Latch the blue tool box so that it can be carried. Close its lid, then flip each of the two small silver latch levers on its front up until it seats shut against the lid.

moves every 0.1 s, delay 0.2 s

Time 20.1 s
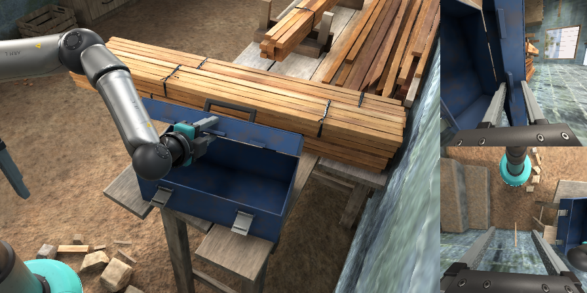C544 R420602323500600500550500587080e361554292 L493638408544538582513407536032e430586410

L492533475510504496500
L493535479509505496500
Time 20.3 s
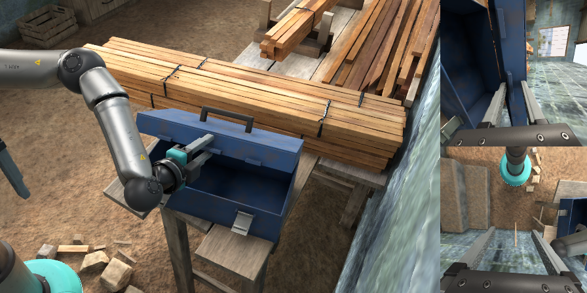C544 R420602323500600500550500587080e361554292 L491645401547529583510404528032e430592402

L494534483509505496500
L496532488508504497500
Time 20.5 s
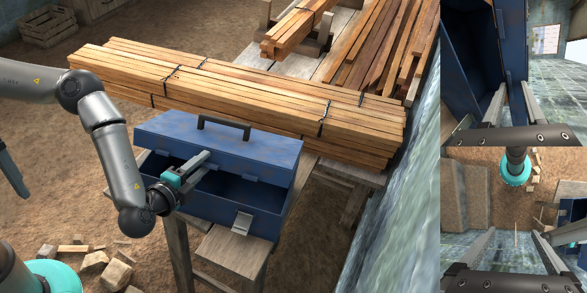C544 R420602323500600500550500587080e361554292 L489653396551521584507402520032e429600394

L497528491507504497500
L498523493506504497500
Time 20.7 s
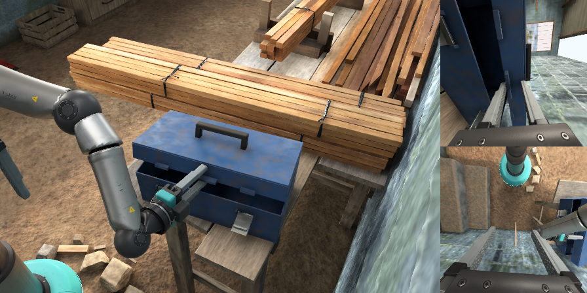C544 R420602323500600500550500587080e361554292 L487660393554514583505401513032e427608388

L498519494505504498500
L499515496503503499500
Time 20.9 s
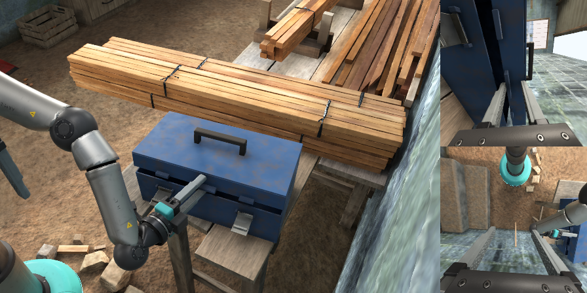C544 R420602323500600500550500587080e361554292 L487666391557508582503400508032e424615384

L499511498502502499500e493516498
L500506499
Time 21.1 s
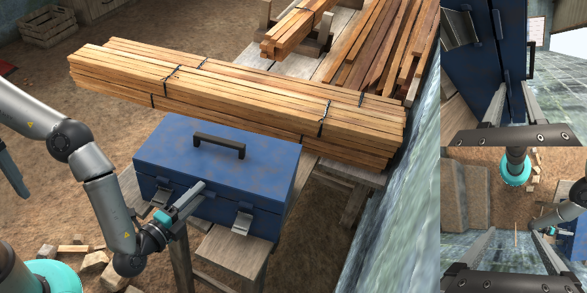C544 R420602323500600500550500587080e361554292 L487670390559505581502400505032e422620381

L500503501
hold
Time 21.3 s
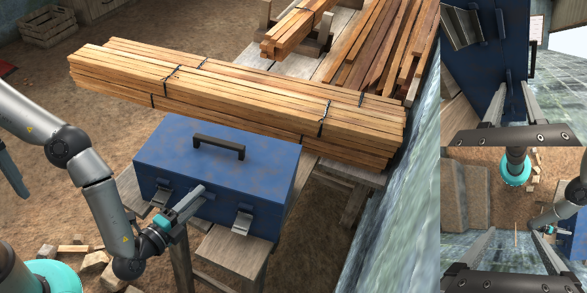C544 R420602323500600500550500587080e361554292 L486672390560503580501400504032e420624381

hold
hold
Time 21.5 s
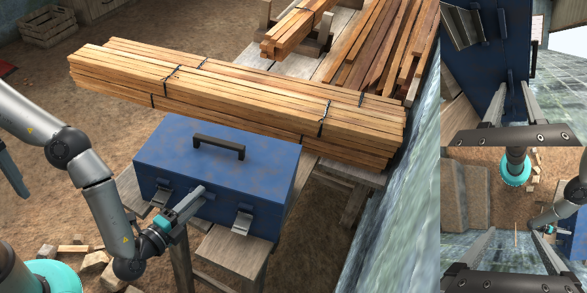C544 R420602323500600500550500587080e361554292 L486673390560503580501400504032e420625381

hold
hold
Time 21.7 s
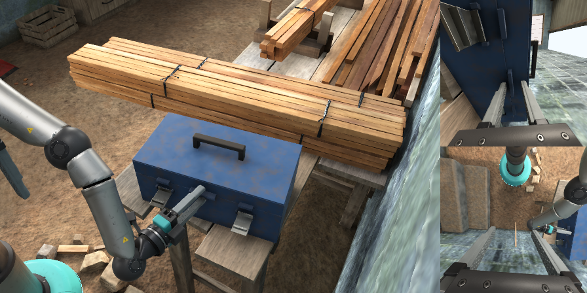C544 R420602323500600500550500587080e361554292 L486673390560503580501400504032e420625381

hold
hold
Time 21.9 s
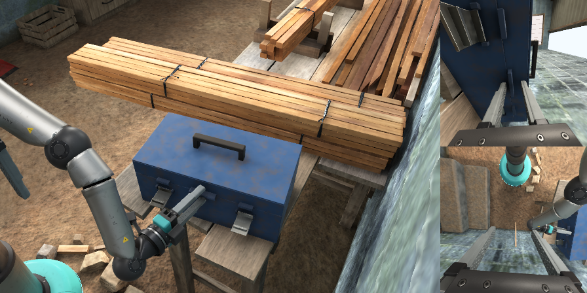C544 R420602323500600500550500587080e361554292 L486673390560503580501400504032e420625381

hold
hold
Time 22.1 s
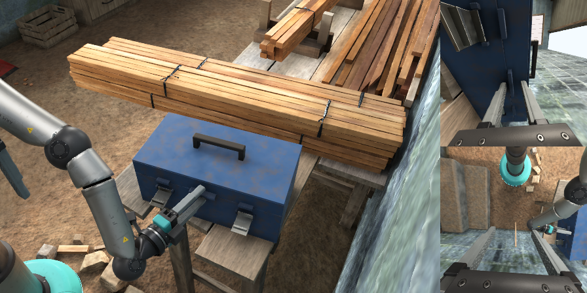C544 R420602323500600500550500587080e361554292 L486673390560503580501400504032e420625381

hold
hold
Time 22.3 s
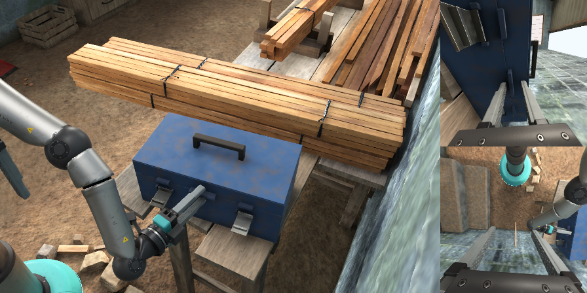C544 R420602323500600500550500587080e361554292 L486673390560503580501400504032e420625381

hold
hold
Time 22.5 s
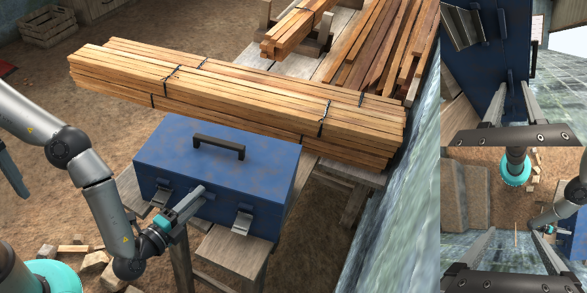C544 R420602323500600500550500587080e361554292 L486673390560503580501400504032e420625381

hold
hold
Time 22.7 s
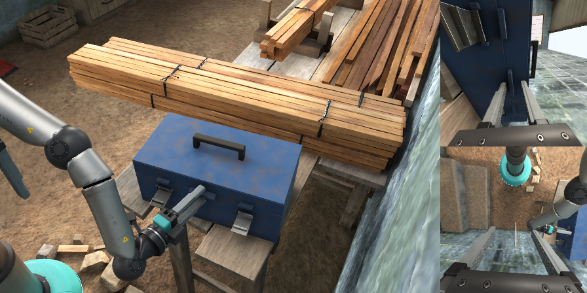C544 R420602323500600500550500587080e361554292 L486673390560503580501400504032e420625381

hold
hold
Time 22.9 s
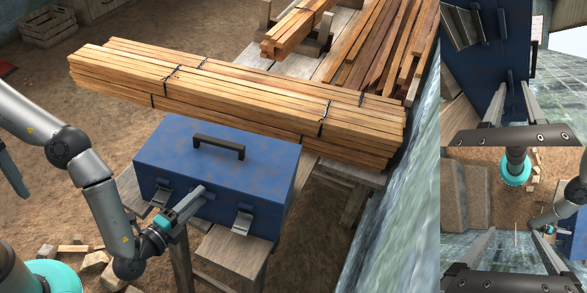C544 R420602323500600500550500587080e361554292 L486673390560503580501400504032e420625381

hold
hold
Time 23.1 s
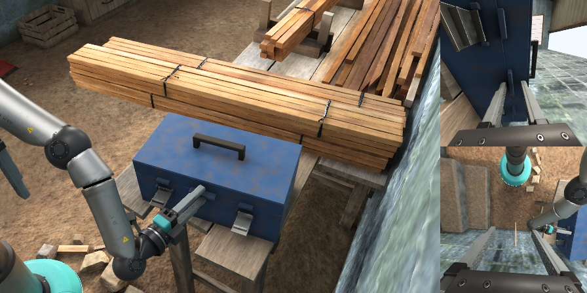C544 R420602323500600500550500587080e361554292 L486673390560503580501400504032e420625381

hold
hold
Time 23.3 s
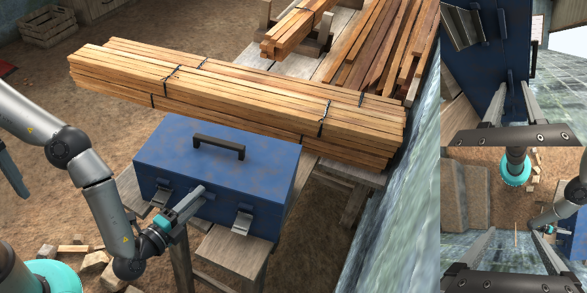C544 R420602323500600500550500587080e361554292 L486673390560503580501400504032e420625381

hold
hold
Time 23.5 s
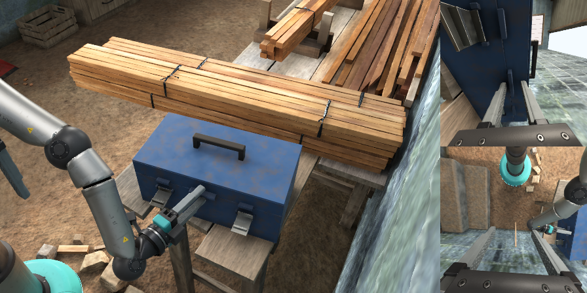C544 R420602323500600500550500587080e361554292 L486673390560503580501400504032e420625381

hold
hold
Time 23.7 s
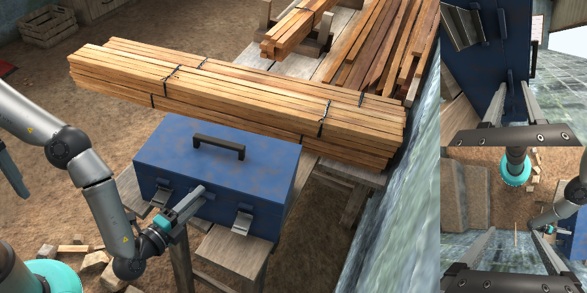C544 R420602323500600500550500587080e361554292 L486673390560503580501400504032e420625381

hold
hold
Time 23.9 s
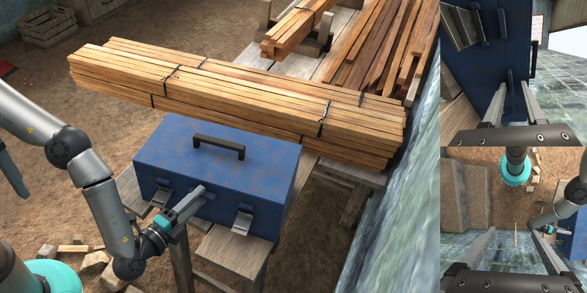C544 R420602323500600500550500587080e361554292 L486673390560503580501400504032e420625381

hold
hold
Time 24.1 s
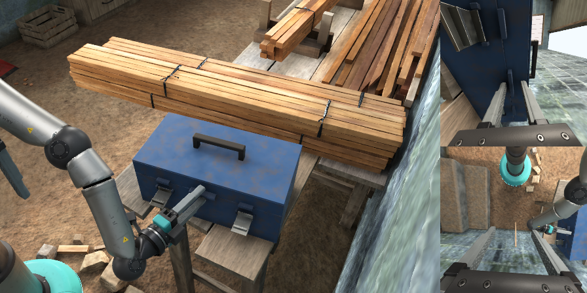C544 R420602323500600500550500587080e361554292 L486673390560503580501400504032e420625381

hold
hold
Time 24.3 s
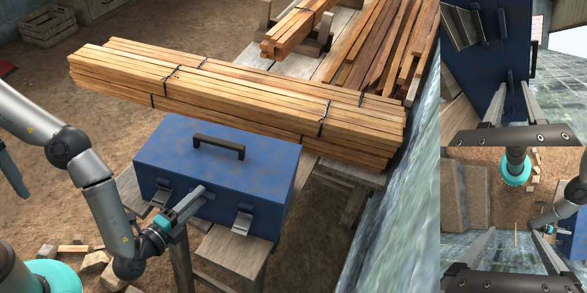C544 R420602323500600500550500587080e361554292 L486673390560503580501400504032e420625381

hold
L494502499497500502540
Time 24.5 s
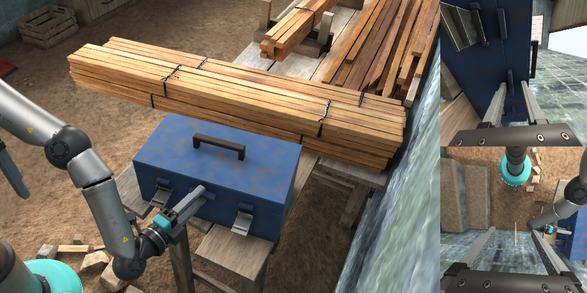C544 R420602323500600500550500587080e361554292 L486673390560503580501400504032e420625381

L486505497494500503540
L477508496493500503540
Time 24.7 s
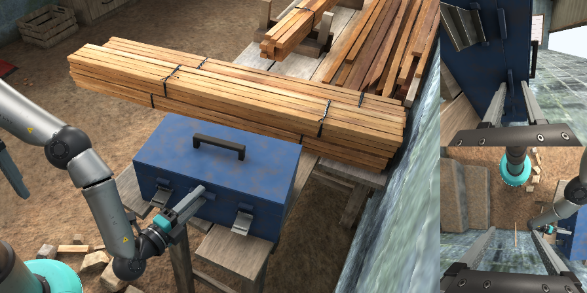C544 R420602323500600500550500587080e361554292 L486673390560504580501400504033e420625381

L469511495492500503534
L464513498492500502500
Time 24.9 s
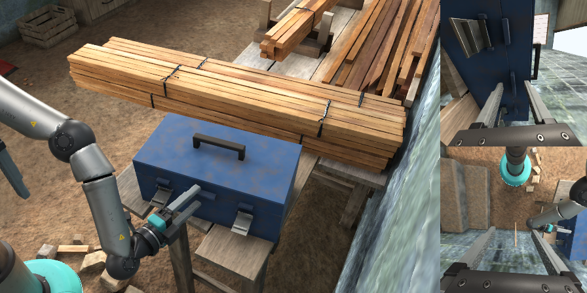C544 R420602323500600500550500587080e361554292 L482674389560510579504401509051e422622383

L462514503493499502500e504497514
L464509508493499503500e506489513
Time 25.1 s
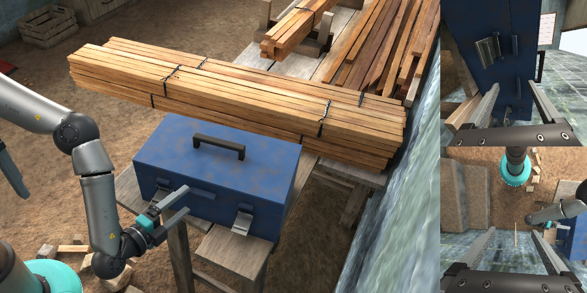C544 R420602323500600500550500587080e361554292 L475677388560516578506401516069e423620387

L469499511492499503500e509478514
L479487513492499503500e510472517
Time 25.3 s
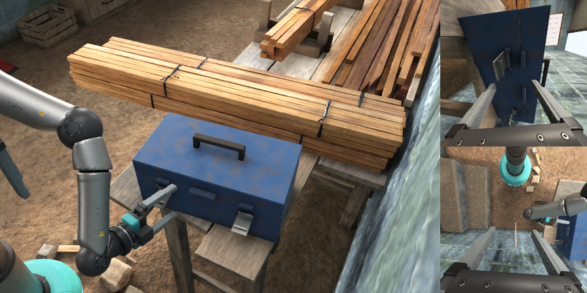C544 R420602323500600500550500587080e361554292 L466680390559522577508403521080e425620390

L488478512493498502500e508471519
L495476510496498501500e506472515
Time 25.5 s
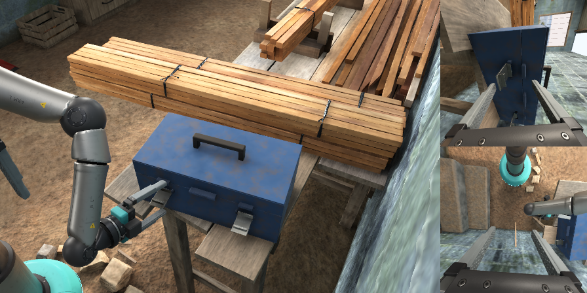C544 R420602323500600500550500587080e361554292 L460678392559528576511404527080e427615393

L500477508499499501500e504476509
L503480510e502483510
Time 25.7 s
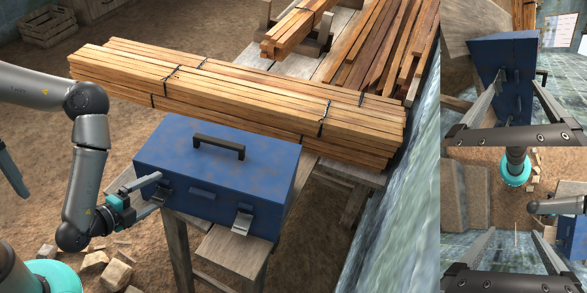C544 R420602323500600500550500587080e361554292 L458673395558533575512406532080e429609397

L505484512e501487512
L505490513e501489512
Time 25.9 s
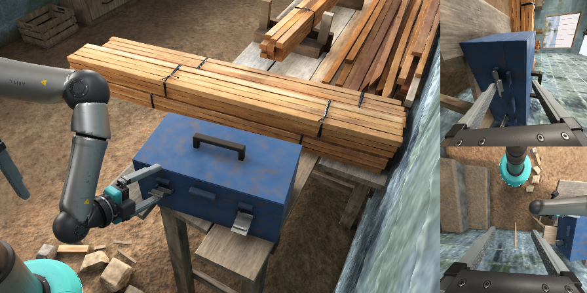C544 R420602323500600500550500587080e361555292 L458668396557534575513406533080e430603400

L504494512
L502497508
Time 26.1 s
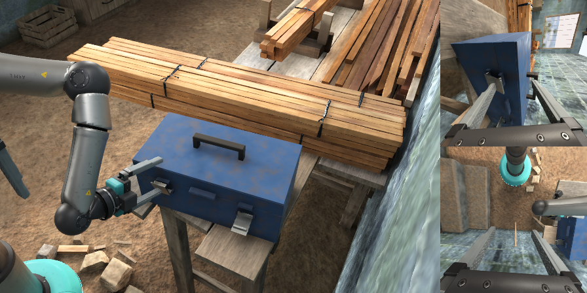C544 R420602323500600500550500587080e361554292 L459665399557534575513406533080e430600402

L502499502
L506503491500502499500
